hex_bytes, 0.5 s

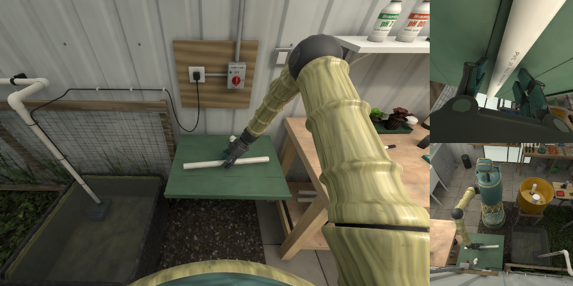R 57 733 677, -57 82 -7, 11 -1 -99, 62. Base. Head -9 41. Camera 1497, 0 66 75, 100 0 0

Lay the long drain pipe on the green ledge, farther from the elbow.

7F87FF805800800800CE7800800800800800
